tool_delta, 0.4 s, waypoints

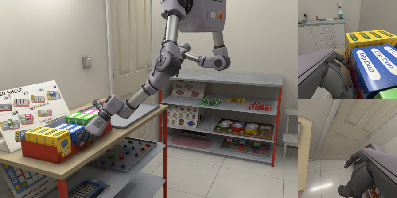R 186 339 2067, 0 100 0, -40 0 92, 31, tips 15 15 124, 23 77 125, 5 43 74, -11 40 66, -27 38 59. L -311 506 1223, -50 84 20, 30 -5 95, 38, tips 15 -10 124, 24 -81 126, 5 -44 68, -12 -41 61, -27 -38 55. Base. Camera 558, 0 25 97, 100 1 0

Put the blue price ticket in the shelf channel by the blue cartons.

R500500500500500500501t500500500i500500500m500500500r500500500l500500500 L501499498499505500485t500496500i500503500m500500500r500500500l500500500 B500500500
